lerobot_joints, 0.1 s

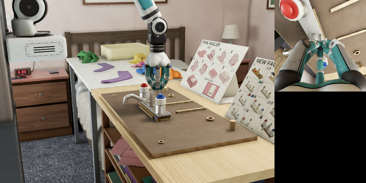R joints 8 39 112 0 29 70, 540 -67 128, 0 0 -100, 21 -98 0, 9, tips 0 -12 146, 11 -4 146, 7 10 146, -8 10 146, -12 -4 146. Torso joints 836. Base. Camera 3 -1258 457, 34 91 -26, 93 -35 -2
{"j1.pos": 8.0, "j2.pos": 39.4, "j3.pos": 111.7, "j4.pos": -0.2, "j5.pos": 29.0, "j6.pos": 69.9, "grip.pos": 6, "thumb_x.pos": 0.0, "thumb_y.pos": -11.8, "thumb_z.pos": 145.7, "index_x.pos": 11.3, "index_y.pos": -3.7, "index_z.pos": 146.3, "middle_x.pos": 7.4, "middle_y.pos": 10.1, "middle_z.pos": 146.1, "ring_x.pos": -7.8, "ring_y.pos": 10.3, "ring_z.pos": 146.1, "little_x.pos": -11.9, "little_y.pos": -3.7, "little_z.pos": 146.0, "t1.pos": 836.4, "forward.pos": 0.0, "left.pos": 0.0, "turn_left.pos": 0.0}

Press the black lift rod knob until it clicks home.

{"j1.pos": 8.0, "j2.pos": 40.2, "j3.pos": 111.5, "j4.pos": -0.2, "j5.pos": 28.4, "j6.pos": 69.9, "grip.pos": 18, "thumb_x.pos": 0.0, "thumb_y.pos": 15.4, "thumb_z.pos": 125.1, "index_x.pos": -26.0, "index_y.pos": 8.0, "index_z.pos": 110.7, "middle_x.pos": -15.3, "middle_y.pos": -21.4, "middle_z.pos": 111.6, "ring_x.pos": 16.0, "ring_y.pos": -21.3, "ring_z.pos": 111.3, "little_x.pos": 25.6, "little_y.pos": 7.9, "little_z.pos": 111.4, "t1.pos": 836.1, "forward.pos": -0.1, "left.pos": 0.0, "turn_left.pos": 0.0}
